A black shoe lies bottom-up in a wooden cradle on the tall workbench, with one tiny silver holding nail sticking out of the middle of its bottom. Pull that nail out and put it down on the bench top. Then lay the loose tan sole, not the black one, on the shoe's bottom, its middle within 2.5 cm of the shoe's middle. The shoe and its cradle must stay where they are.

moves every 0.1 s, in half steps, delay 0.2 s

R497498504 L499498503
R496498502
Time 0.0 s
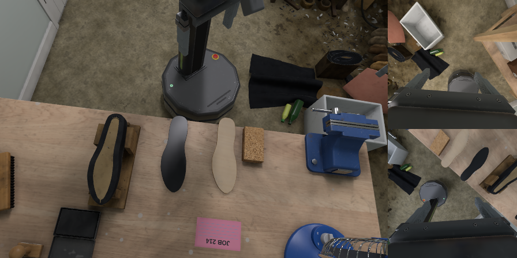C569 R512602340500600500422500437110e456502356 L681666374500600500422500438110e640612435

R496500488496504497500
R494502464494508494500
R489506438493514492500
R477514415493520490500
R462520400490524490500
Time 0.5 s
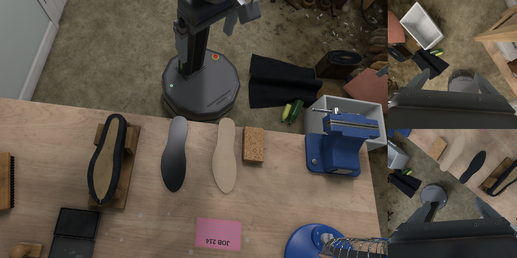C569 R512602334503600498419501441110e453506356 L681666374500600500422500438110e640612435

R442530393488530491500
R418542394489536492500
R394554405494540497500
R376568422496542500500
R367578447499540503500
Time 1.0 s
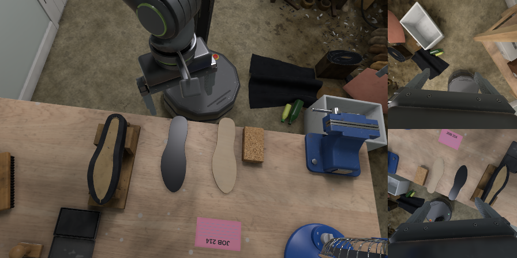C569 R497612304510599488406505466110e440527354 L681666374500600500422500438110e640612435

R368582471503538505500
R377580492504536507500
R396572509506530506500
R418558517506522506500
R448538517505514504500
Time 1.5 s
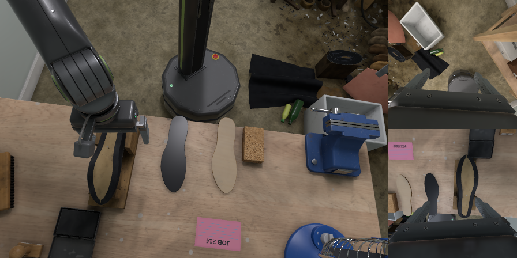C569 R463635293502599489400503502110e431550359 L681666374500600500422500438110e640612435

R476516511
hold
hold
hold
hold
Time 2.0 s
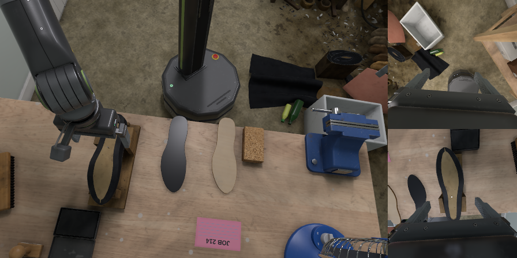C569 R453642295500600492401500510110e429558362 L681666374500600500422500438110e640612435

hold
R498496505500502500500
R499494507
R500492509
hold
hold
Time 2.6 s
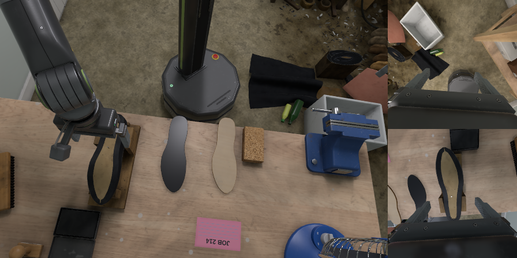C569 R453642295499600492401500511110e429557362 L681666374500600500422500438110e640612435

hold
R500504504500500500460
R500512504500500500460
R502516504498500501460
R501516502
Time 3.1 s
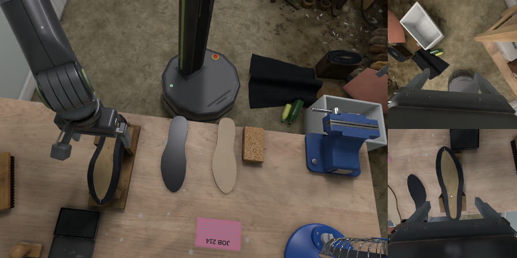C569 R453643295499600492401500511110e429557362 L681666374500600500422500438110e640612435

R499514503
R500516504500500500460
R502516504500500500460
R502516504500500500460
R501518502500500500464
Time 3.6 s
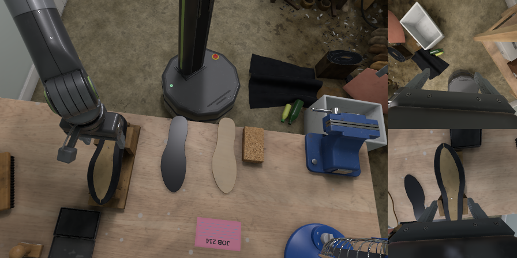C569 R453648295499600492401500511067e429566364 L681666374500600500422500438110e640612435

R499520503
R500520504
R500516504
R500508504
hold
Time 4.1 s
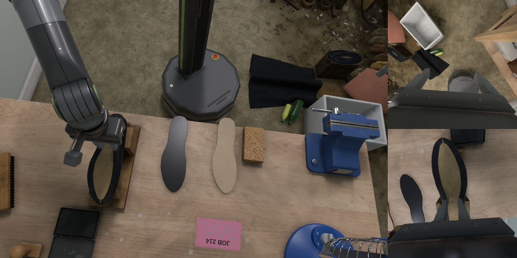C569 R453654295499600492401500511024e430574365 L681666374500600500422500438110e640612435

hold
R500502504500500500476
hold
hold
hold
hold
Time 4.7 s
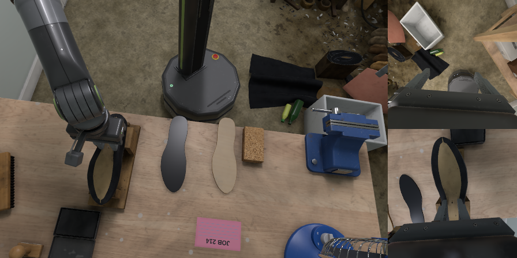C569 R454654295499600491401500511020e430575365 L681666374500600500422500438110e640612435

hold
R499502503
hold
hold
R499502503491500500500
R499502503482500501500
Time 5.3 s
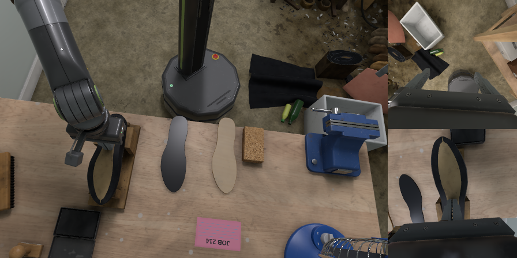C569 R453654295499600492401500511002e430575365 L681666374500600500422500438110e640612435

R499500503476500502500
R497500504474500503500
R497500504474500503500
R498500505477500503500
R500494504488500502500
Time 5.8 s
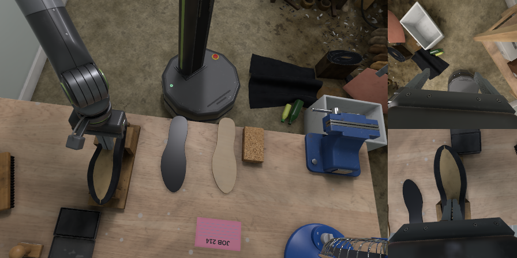C569 R453654295497597475401500511002e426569368 L681666374500600500422500438110e640612435

R500486504497500499500
R502474504
R501468506
R501476506
hold
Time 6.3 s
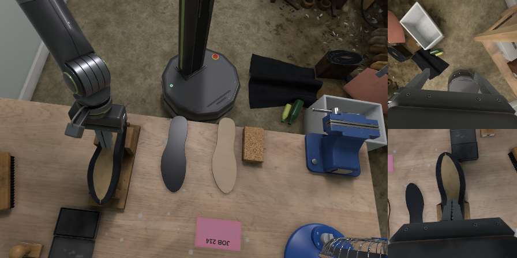C569 R453651295496593465401500511002e425561369 L681666373500600500422500438110e640612435

hold
hold
R499498503
hold
R508496502
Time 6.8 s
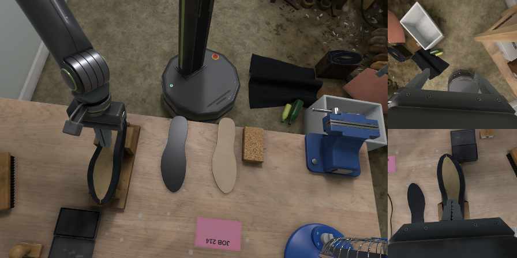C569 R453649295496594465401500511002e425556367 L681666374500600500422500438110e640612435

R522496502
R546496500498500501500
R573500497
R592508498500500500500
R602518504502500499500
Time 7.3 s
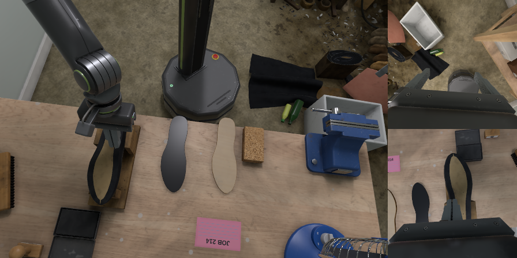C569 R461649294496593464401500511002e426561367 L681666374500600500422500438110e640612435

R601530511504500500500
R598540517506500499500
R597546523509500500500
R595550524509500500500
R593552525508500498500
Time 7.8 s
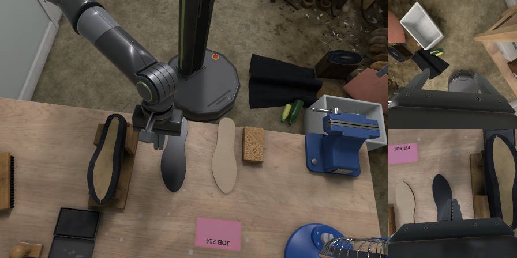C569 R488657296496595468401500511002e439596367 L681666374500600500422500438110e640612435

R593552525508500498500
R580552522507500501500
R557556517505500502500
R533550511504500498500
R513536507
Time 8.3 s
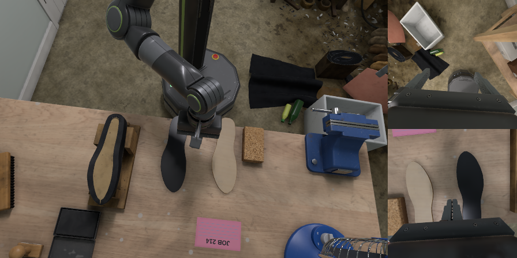C569 R513673301497597476401499511002e465622370 L681666374500600500422500438110e640612435

R499520503500500500515
hold
hold
hold
hold
hold
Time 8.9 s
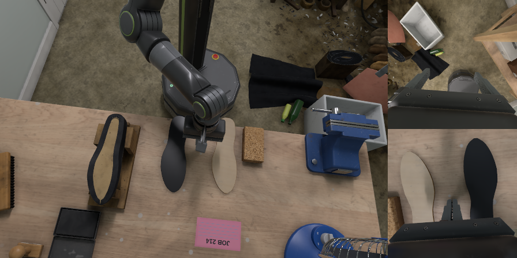C569 R515680302497597478401500511002e472627373 L681666374500600500422500438110e640612435

hold
hold
hold
hold
hold
hold
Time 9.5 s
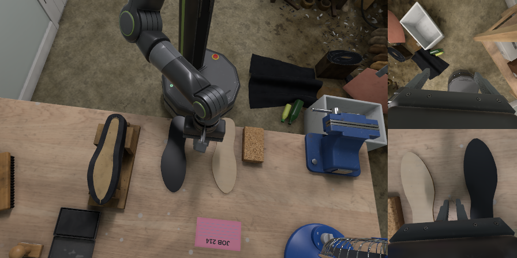C569 R515680302497597478401500511017e472627373 L681666374500600500422500438110e640612435

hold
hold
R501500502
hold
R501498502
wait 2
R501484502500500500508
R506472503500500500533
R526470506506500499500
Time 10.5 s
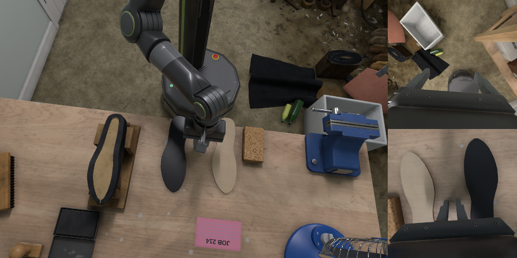C569 R516680302497597478401500511017e472627373 L681666374500600500422500438110e640612435

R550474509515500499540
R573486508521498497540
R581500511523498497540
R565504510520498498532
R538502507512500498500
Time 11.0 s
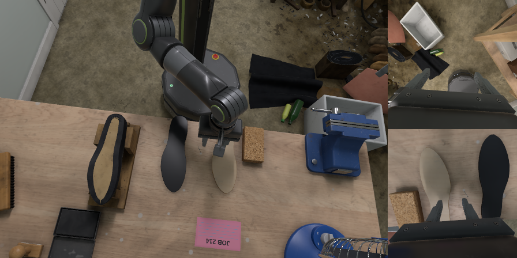C569 R528674303499599490401500510055e481627367 L681666374500600500422500438110e640612435

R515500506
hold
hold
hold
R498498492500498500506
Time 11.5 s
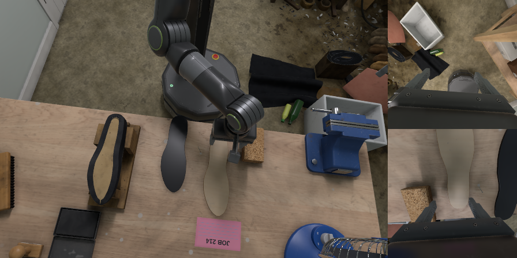C569 R536675304500600498401500510080e491627364 L681665374500600500422500438110e640612435

R494498481
R484500463
R477500449501500502500
R476500443
R480504447
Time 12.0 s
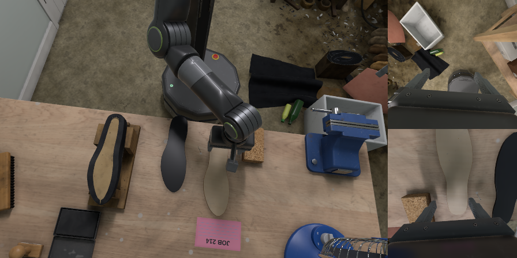C569 R534676299500600498400500509080e491625360 L681666374500600500422500438110e640612435

R487514468
R494522489
R498520501
R500514504
hold
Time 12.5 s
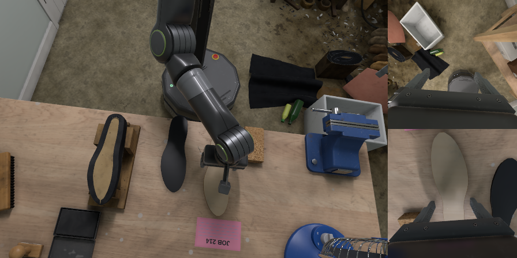C569 R529680288500600499400500509086e494619353 L681666374500600500422500438110e640612435

hold
R499498503500500500460
R499498503500500500460
R499498503500500500460
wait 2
R500498504498502501460
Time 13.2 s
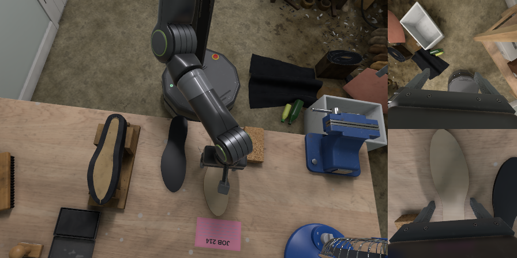C569 R529682288500600499400500509086e494620353 L681666374500600500422500438110e640612435

R500498504498500501460
R499498503500500500490
R499498503500500500490
R499498503500500500490
hold
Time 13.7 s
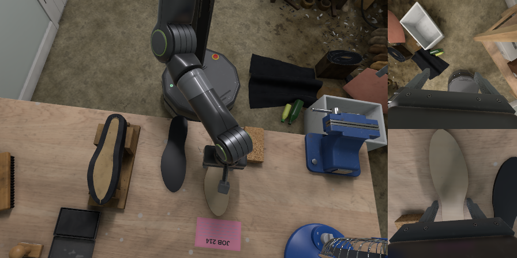C569 R529682288500600498400500509069e494620353 L681666374500600500422500438110e640612435

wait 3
R499484503
R496466505
R478444505
R454430507
R428432510
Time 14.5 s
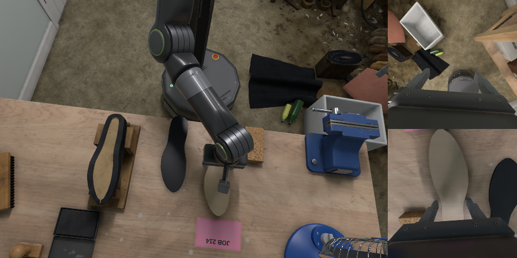C569 R529677288500600499400500509069e493619353 L681666374500600500422500438110e640612435

R411442512500502500500
R404446511
R404446511
R404446511
R404450511
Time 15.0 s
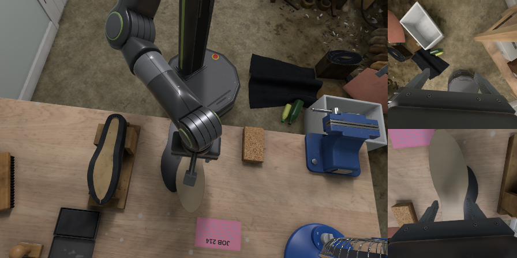C569 R506660290500600498401500510069e470612353 L681666374500600500422500438110e640612435

R402458512
R398466514500502500500
R394478514
R393492513
R397500512
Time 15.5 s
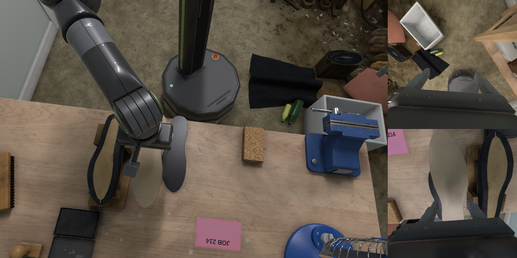C569 R478649293500600498401500511069e444591357 L681666374500600500422500438110e640612435

R408502511498500501500
R432502509
R458500507
R482498505
R496496505
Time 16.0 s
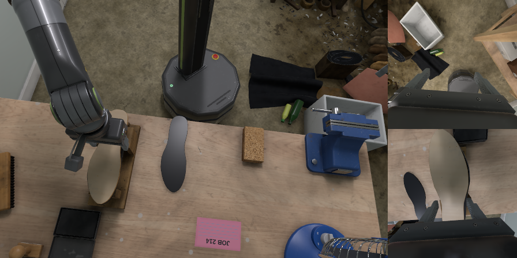C569 R455650295500600498401500511069e432574362 L681666374500600500422500438110e640612435

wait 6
R500496504
hold
hold
R499506503
R499514503500498500500
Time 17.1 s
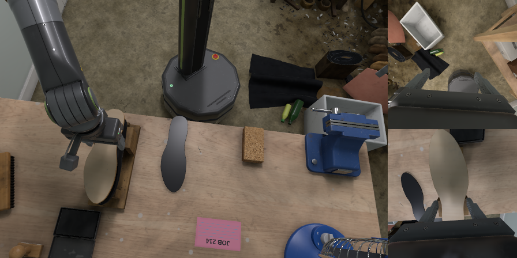C569 R453650295500600498401500511069e431572363 L681666374500600500422500438110e640612435

R499518503
R501516502500500500518
R501508502
hold
hold
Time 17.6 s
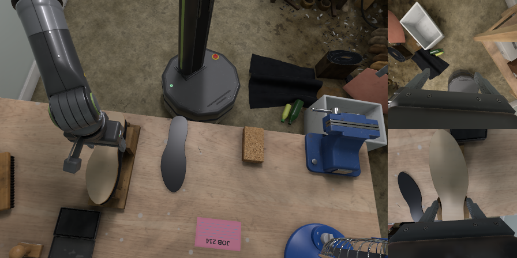C569 R453655295500600499401500510069e432578363 L681666374500600500422500438110e640612435

hold
hold
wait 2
R499488503
R500474504
R506456506
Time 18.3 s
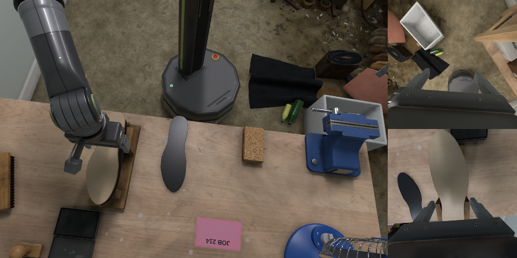C569 R453655294500600498401500511087e432578363 L681666374500600500422500438110e640612435

R515440510
R533434519
R549436523
R555446525
R549456523
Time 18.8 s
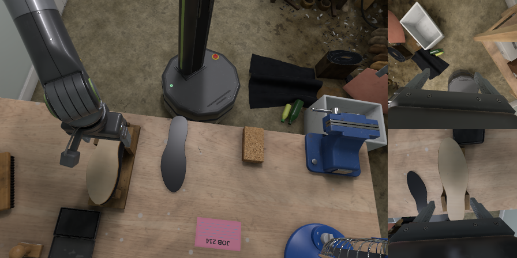C569 R457643296500600498401500510087e430564361 L681666374500600500422500438110e640612435

R535468518
R520480512
R507490510
R501494506
hold
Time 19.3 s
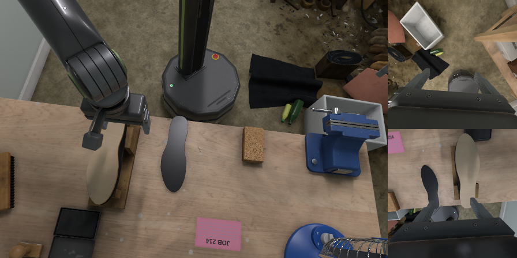C569 R468633300499600498401500511087e431551359 L681666374500600500422500438110e640612435

hold
hold
hold
R498496505
hold
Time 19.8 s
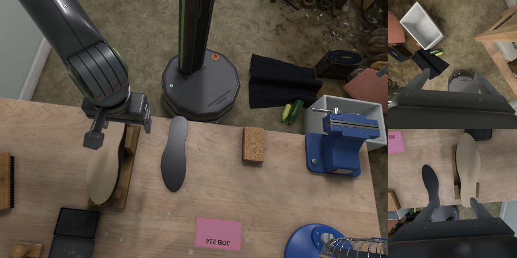C569 R469632300500600498401500511087e431551359 L681666374500600500422500438110e640612435

hold
hold
hold
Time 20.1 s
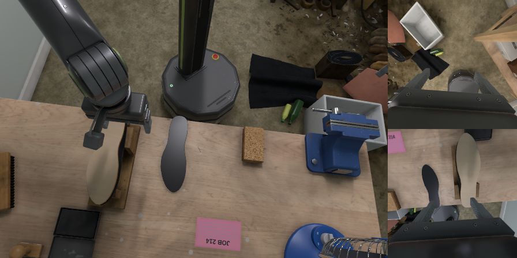C569 R469632300500600498401500511087e431551359 L681666374500600500422500438110e640612435

hold
hold
hold
hold
hold
hold
R498496505
hold
hold
hold
hold
hold
hold
hold
hold
hold
hold
R498496505
done
